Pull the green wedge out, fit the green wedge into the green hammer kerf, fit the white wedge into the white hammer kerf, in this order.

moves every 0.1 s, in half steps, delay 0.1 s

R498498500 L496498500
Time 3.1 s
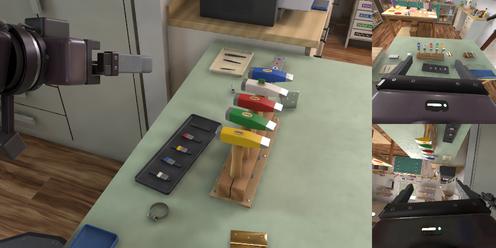C540 R473568364548548573413521543110e364539291 L438567478582538458454500411110e344600526

R496502500 L496504500
R496514500e502516500 L498516500e500516500
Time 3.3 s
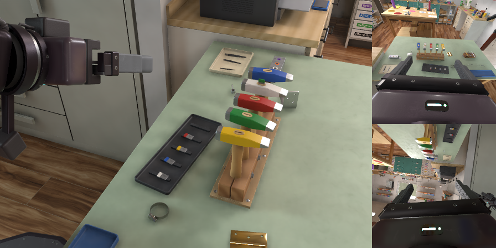C540 R473568364548548573413521543110e364539291 L438567478582538458454500411110e344600526

R496530500e502534500 L498530500e502532502
R498542502e504542500 L498540500e500542500
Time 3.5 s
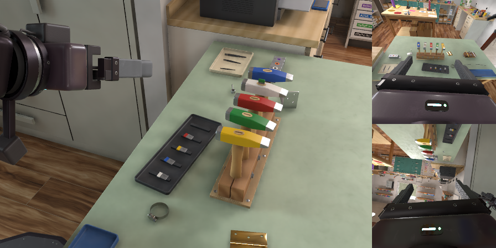C540 R473571364548548573413521543110e364540291 L438570478582538458454500411110e344602526

R498550502e502540500 L498550502e493550492
R498548500e502540500 L496550502e493550492
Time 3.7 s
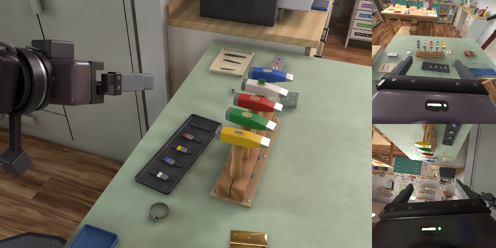C540 R473576364548548573412521543110e364545291 L438575478582538458454500411110e344606525

R496540498e502542500 L496542500e500544498
R496536500e502540500 L496536500e504538502
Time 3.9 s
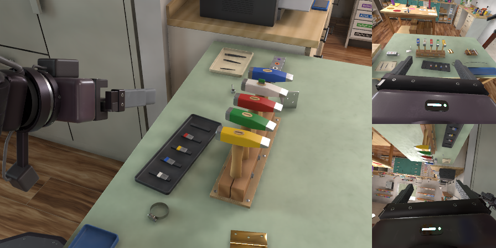C540 R473581364548548573412521543110e364549291 L438581478582538458454500411110e343612524

R496538500e502540500 L498536500e502538502
R498538500e502540500 L498538500e500538502
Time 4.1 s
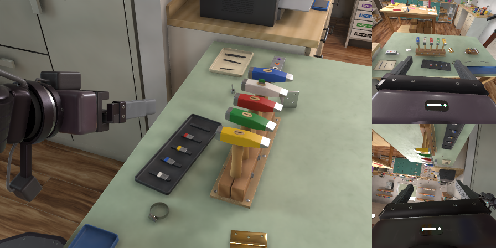C540 R473586364548548573412521543110e364554291 L438585478582538458454500411110e343617524

R498538500e504540500 L498538500e500540502
R498538502e502540500 L496538500e500540502
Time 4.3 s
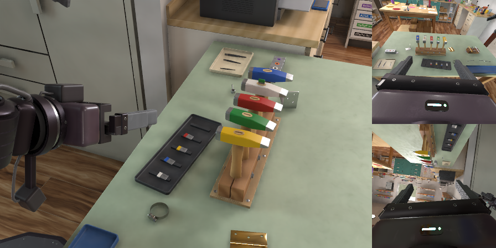C540 R473590364548548573413521543110e364558291 L438589478582538458454500411110e343621525

R498530500e502542500 L496530500e507534508
R496516500e502532500 L496518500e509520509
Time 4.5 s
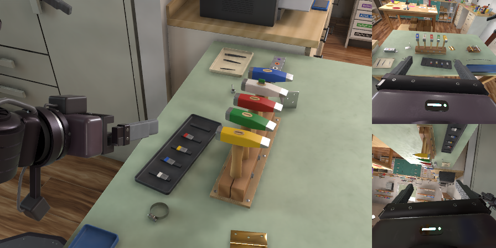C540 R473595364548548573412521543110e364562291 L438594478582538458454500411110e343625525

L498504500
hold
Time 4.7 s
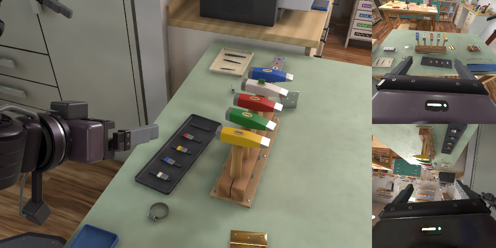C540 R473596364548548573413521543110e364566291 L438595478582538458454500411110e344628526

hold
hold
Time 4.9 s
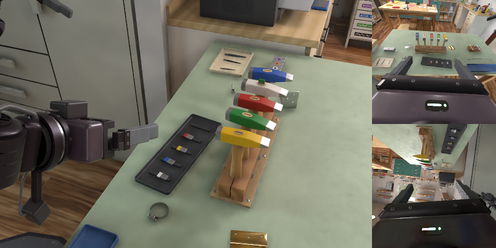C540 R473595364548548573413521543110e364566291 L438595478582538458454500411110e344627526

hold
R507500512502506506460
R518502527505516516460
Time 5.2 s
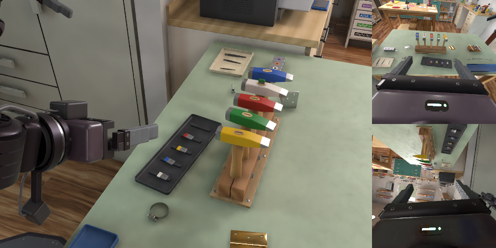C540 R473596364548548573413521543110e364566291 L438595478582538458454500411110e344628526

R536506549510526525460
R551512568514536529500
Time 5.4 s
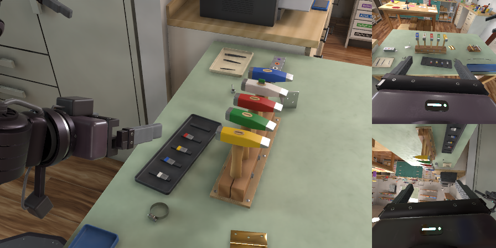C540 R475596366549549572414516549109e367567290 L438595478582538458454500411110e344628526

R564516579516542527460
R569520585518546525460
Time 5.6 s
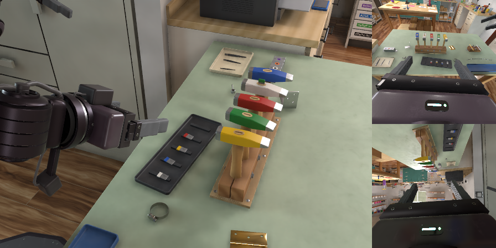C540 R481597374553551568420503560080e378568289 L438595478582538458455500411110e344628526

R569520589524548520460
R565520587529548514471
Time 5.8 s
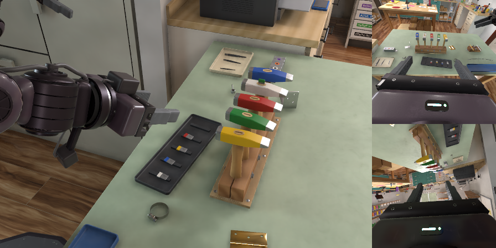C540 R489600383558553562431491572051e393571289 L438595478582538458455500411110e344628526

R558518580535548513500
R550516573539546515500
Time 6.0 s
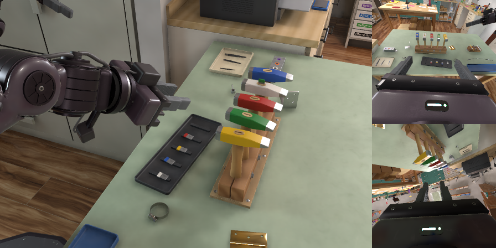C540 R496602393566550556446479582022e407576293 L439595478582538458455500411110e344628526

R543514563541544515500
R536514555543542515500e570534549
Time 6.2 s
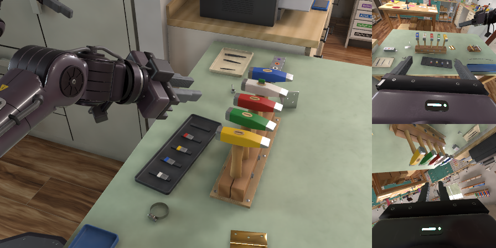C540 R502604401572546552462464585022e418581298 L438595478582538458455500411110e344628526

R532512550543540517500
R529510546544540519500
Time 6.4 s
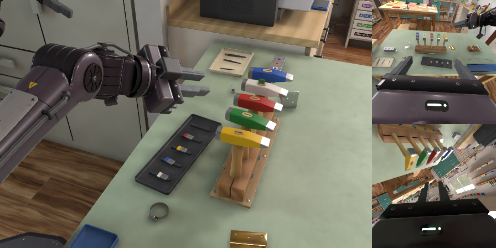C540 R506606407577543547479448583022e425585303 L438595478582538458455500411110e344628526

R525510542544540519500
R523510540544538519500
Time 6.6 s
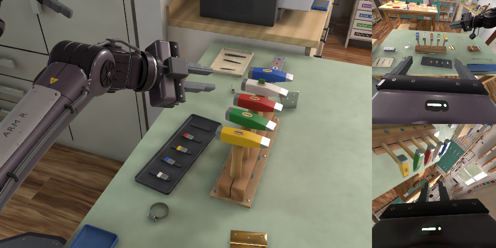C540 R510607412581541542495434575022e432588309 L438595478582538458455500411110e344628526

R521508537544538519500
R519508535544538519500
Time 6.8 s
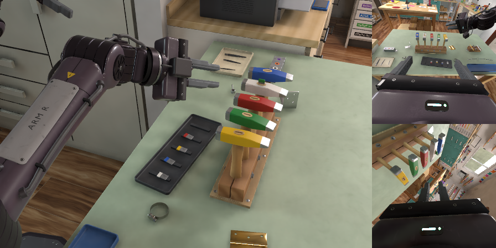C540 R513608417583541537510422562022e437592315 L438595478582538458455500411110e344628526

R516508533544538519500
R516508531544540519500
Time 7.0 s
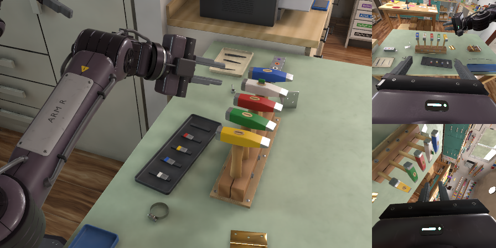C540 R515610421585541532524415546022e441596322 L438595478582538458455500411110e344628526

R516506531544540519500
R514506531544540519500
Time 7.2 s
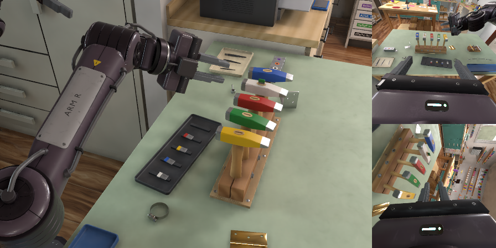C540 R517611424587543526536411527022e444600330 L438595478582538458455500411110e344628526

R512506529541542517500
R512506527541542517500
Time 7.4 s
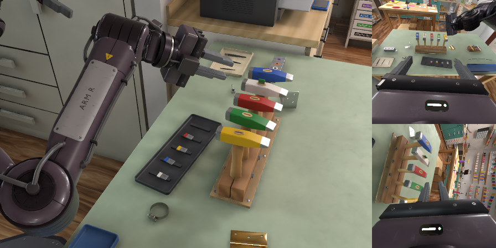C540 R519611428587545520545411505022e446605339 L438595478582538458455500411110e344628526

R512506527541542515500
R512506525541542515500
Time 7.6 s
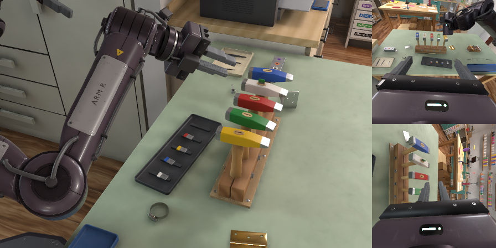C540 R521612431586549514550415484022e447611349 L438595478582538458455500411110e344628526

R512506523541544515500
R512506523539546513500
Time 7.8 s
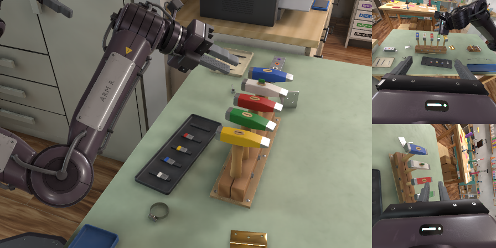C540 R523613434585552508551422463022e446614358 L438595478582538458455500411110e344628526

R512506523539546511500
R512506523539546509500
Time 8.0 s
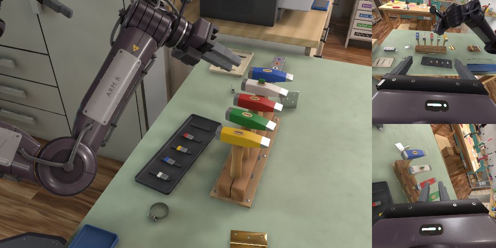C540 R524614437583556501547433443022e446616365 L438595478582538458455500411110e344628526

R512506523537546509500
R510506521537548507500
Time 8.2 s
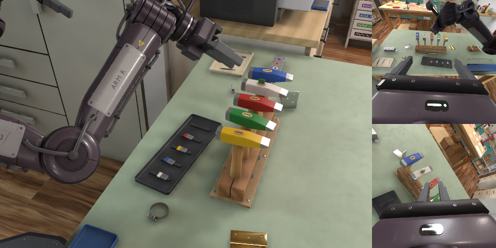C540 R526616440580560495538444426022e446615371 L438595478582538458455500411110e344628526

R510508521536548505500
R512508521534548503500
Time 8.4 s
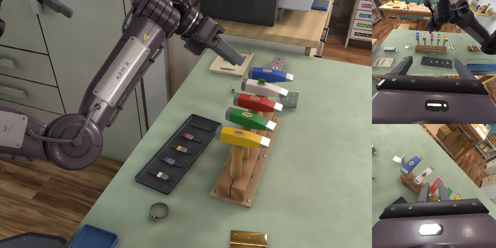C540 R527616443576564489524456413022e446613376 L438595478582538458455500411110e344628526

R512508521534550501500
R512512521532552500500
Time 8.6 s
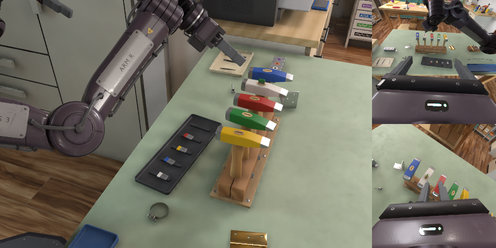C540 R529617446573567484508469405022e446610381 L438595478582538458455500411110e344628526

R513514517530550498500
R515514515530548494500
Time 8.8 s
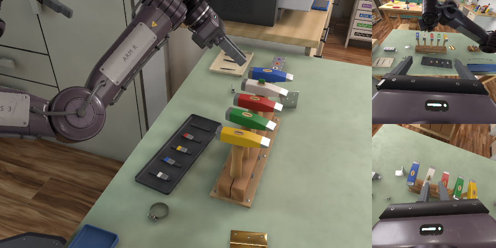C540 R530619448569569478488481403022e446606387 L438595478582538458455500411110e344628526

R517518511523538492500
R519520507516526493500
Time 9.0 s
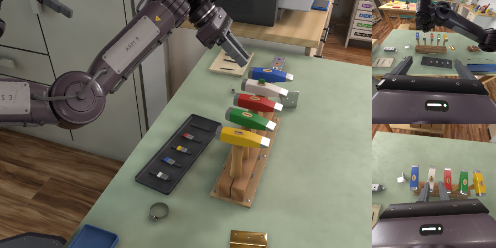C540 R532621450565571473470492405022e446602392 L438595478582538458455500411110e344628526

R518520501508514495500
R514516495
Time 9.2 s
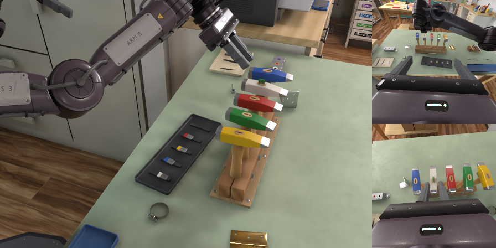C540 R534623451564571471459499409022e445599396 L438595478582538458454500411110e344628526

R508508493
hold
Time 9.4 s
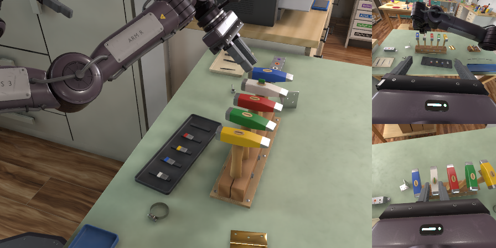C540 R536625451564571470457500410022e445598397 L438595478582538458454500411110e344628526

hold
hold
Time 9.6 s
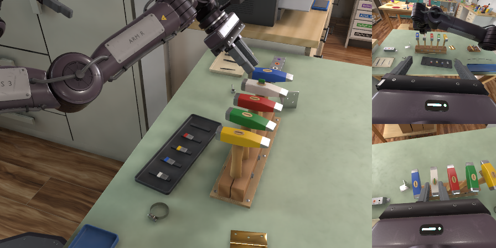C540 R537626451564571470458500409022e445598397 L438595478582538458454500411110e344628526

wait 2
R496498494
hold
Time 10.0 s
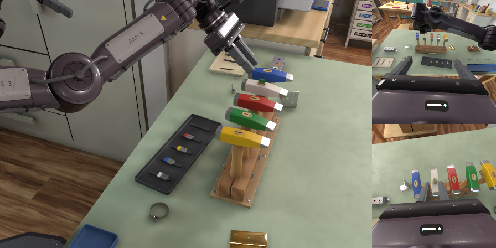C540 R537626451564571470458500409022e445598397 L438595478582538458454500411110e344628526

hold
R496498496
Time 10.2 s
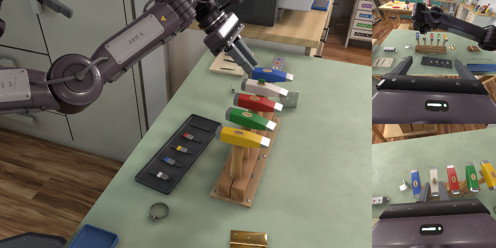C540 R537626451564571470458500409022e445598397 L438595478582538458454500411110e344628526

hold
hold
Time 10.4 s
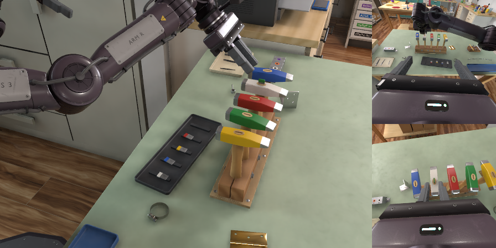C540 R536626451564571470458500409022e445598397 L438595478582538458454500411110e344628526

hold
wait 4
R505506492500500500494
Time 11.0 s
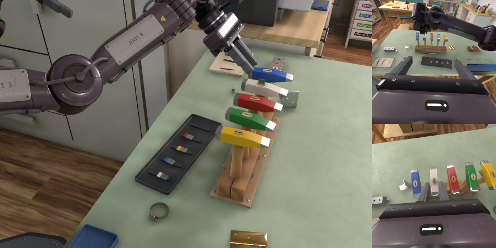C540 R536626451564571470458500409022e445599397 L438595478582538458454500411110e344628526

R515516487
R521522484
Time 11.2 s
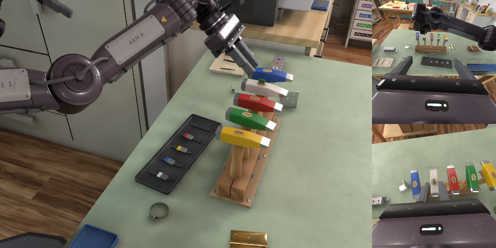C540 R538627450564571470458500409022e445598397 L438595478582538458454500411110e344628526

R521522484
R517518487
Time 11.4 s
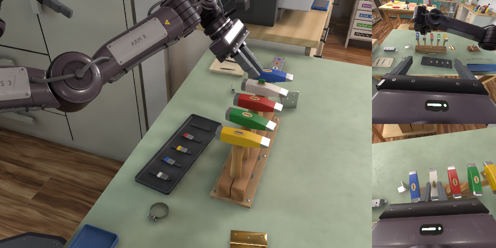C540 R540630449564571470458500409016e445598397 L438595478582538458454500411110e344628526

R511512489500502498500
R503504492
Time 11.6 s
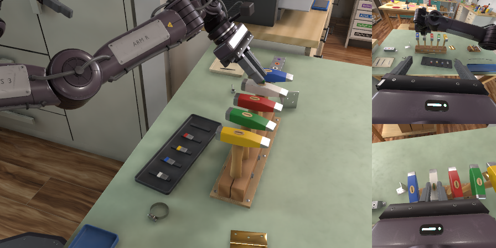C540 R543632448564571470458500409016e444597398 L438595478582538458454500411110e344628526

R500500494
hold
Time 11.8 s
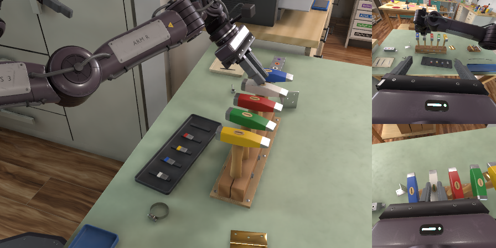C540 R543632448564570469457500410016e444596399 L438595478582538458454500411110e344628526

R496498496502500500484
hold
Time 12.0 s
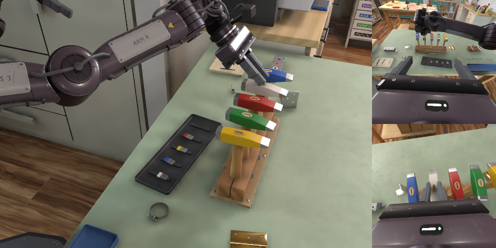C540 R543632448564570469457500410016e444596399 L438595478582538458454500411110e344628526

hold
hold
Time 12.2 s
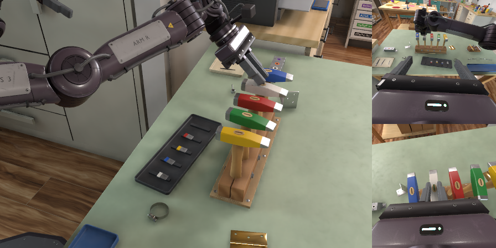C540 R543632448564570470457500410016e444596399 L438595478582538458454500411110e344628526

hold
hold
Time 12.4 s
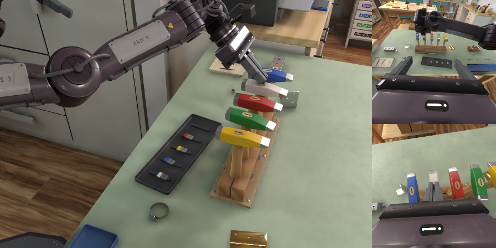C540 R543632448564570470457500410002e444596399 L438595478582538458454500411110e344628526

hold
R496498494500500500500
hold
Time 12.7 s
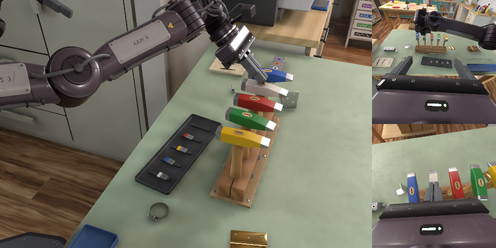C540 R543632448564570470457500410001e444596399 L438595478582538458454500411110e344628526

hold
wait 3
R495498492
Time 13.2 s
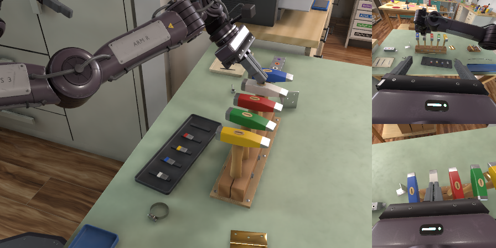C540 R543632448564570470457500410001e444596399 L438595478582538458454500411110e344628526

hold
hold
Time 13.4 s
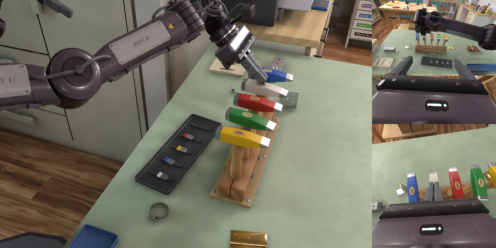C540 R543632448564570470457500410001e444596398 L438595478582538458454500411110e344628526

R496496494
R494492494
R494482494
R494468494
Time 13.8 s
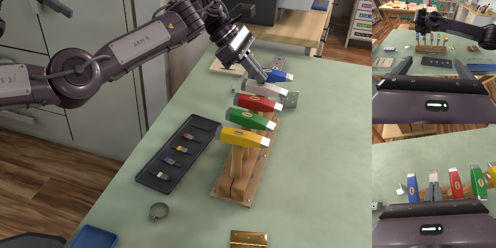C540 R543632448564570470457500410001e444597398 L438595478582538458454500411110e344628526

R494452494
R491438491 L492496497
